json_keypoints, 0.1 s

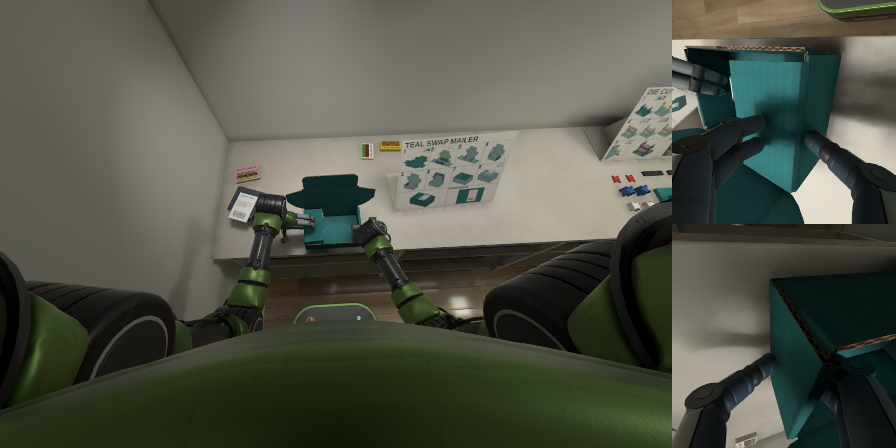R 458 -116 34, 40 32 -86, -15 95 28, 6, tips 0 -14 145, 12 10 145, -12 9 145. L 463 87 86, 10 -60 -79, 6 80 -60, 37, tips 0 28 146, 12 -26 146, -12 -26 146. Base. Camera 90 -3 978, 39 -2 -92, -6 -100 0
{"right": {"points": [410.1, -154.5, 136.9, 460.5, -128.9, 30.2, 456.4, -103.9, 37.5], "thumb": [0.0, -13.9, 144.8], "index": [11.5, 9.9, 145.4], "middle": [-11.5, 9.2, 145.0]}, "left": {"points": [451.4, 159.5, 181.0, 464.9, 109.8, 68.9, 461.6, 64.5, 103.0], "thumb": [0.0, 28.1, 145.7], "index": [11.5, -25.7, 146.1], "middle": [-11.5, -25.8, 146.3]}, "base": [0.0, 0.0, 0.000]}

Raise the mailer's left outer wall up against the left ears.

{"right": {"points": [410.3, -154.3, 136.2, 460.2, -125.4, 30.6, 457.1, -106.5, 36.2], "thumb": [0.0, -8.5, 143.0], "index": [11.5, 6.3, 143.9], "middle": [-11.5, 2.4, 142.1]}, "left": {"points": [454.6, 132.6, 189.9, 465.6, 99.6, 73.4, 464.4, 64.6, 89.6], "thumb": [0.0, 22.1, 143.6], "index": [11.5, -22.7, 145.5], "middle": [-11.5, -22.4, 145.3]}, "base": [0.0, -0.1, 0.000]}
